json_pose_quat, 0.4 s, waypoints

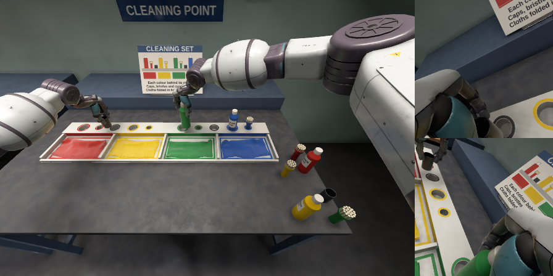R 844 123 178, -1 0 -100, 74 67 -1, 42, tips 21 25 153, 30 88 154, 6 87 154. L 844 565 127, 0 -1 -100, -98 -22 0, 32, tips 22 -31 153, 30 -83 155, 6 -83 155. Base. Head 0 46. Camera 201 0 635, 70 0 -72, 0 -100 0
{"right": {"position": [0.844, 0.123, 0.178], "rotation": [0.006, -0.405, -0.914, 0.004], "gripper": 0.042, "thumb": [0.021, 0.025, 0.153], "index": [0.030, 0.088, 0.154], "middle": [0.006, 0.087, 0.154]}, "left": {"position": [0.844, 0.565, 0.127], "rotation": [0.004, 0.781, -0.625, 0.002], "gripper": 0.032, "thumb": [0.022, -0.031, 0.153], "index": [0.030, -0.083, 0.155], "middle": [0.006, -0.083, 0.155]}, "base": [0.000, 0.000, 0.000], "head": [-0.001, 0.799]}

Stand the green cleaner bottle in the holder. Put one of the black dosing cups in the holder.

{"right": {"position": [0.869, 0.145, 0.160], "rotation": [-0.002, -0.421, -0.907, 0.001], "gripper": 0.027, "thumb": [0.022, 0.040, 0.151], "index": [0.029, 0.079, 0.152], "middle": [0.006, 0.082, 0.153]}, "left": {"position": [0.867, 0.548, 0.112], "rotation": [0.001, 0.775, -0.632, -0.001], "gripper": 0.017, "thumb": [0.023, -0.046, 0.150], "index": [0.029, -0.073, 0.153], "middle": [0.006, -0.079, 0.154]}, "head": [0.001, 0.799]}
